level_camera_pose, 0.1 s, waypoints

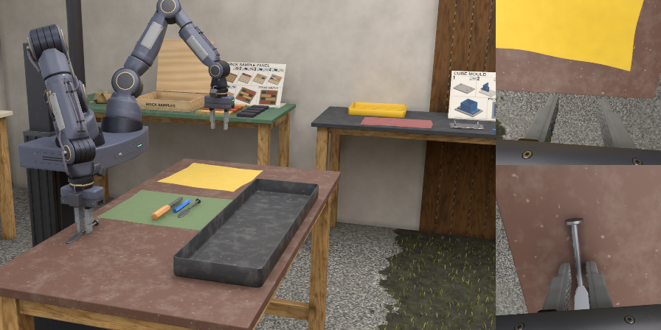R -451 605 1609, 1 100 0, 95 -1 -31, 17. L -108 459 2385, 0 100 0, -95 0 31, 44. Base. Camera 618, 0 25 97, 100 -1 0
R387651652501600500595499469017 L473615846500600500405500531044 B500500500

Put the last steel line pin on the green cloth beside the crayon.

R387651652501600500595499469000
